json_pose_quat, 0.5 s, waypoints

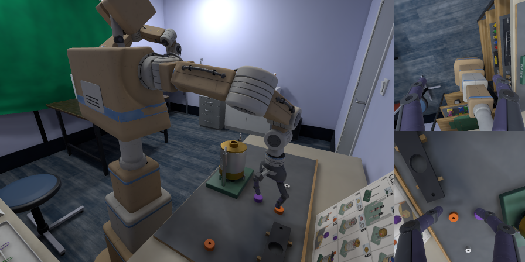R 198 -585 103, 1 1 -100, 18 98 1, 64, tips 0 -41 146, 0 40 147. L 410 148 353, 0 0 -100, 0 -100 0, 126, tips 0 75 146, 0 -74 147. Base. Camera -373 -790 590, 66 64 -38, 69 -72 0
{"right": {"position": [0.198, -0.585, 0.103], "rotation": [0.003, 0.090, 0.996, 0.003], "gripper": 0.064, "thumb": [0.000, -0.041, 0.146], "index": [0.000, 0.040, 0.147]}, "left": {"position": [0.410, 0.148, 0.353], "rotation": [0.001, -1.000, 0.000, 0.001], "gripper": 0.126, "thumb": [0.000, 0.075, 0.146], "index": [0.000, -0.074, 0.147]}, "base": [0.000, 0.000, 0.000]}

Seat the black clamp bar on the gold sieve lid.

{"right": {"position": [0.091, -0.673, 0.066], "rotation": [0.001, -0.098, 0.995, -0.002]}}
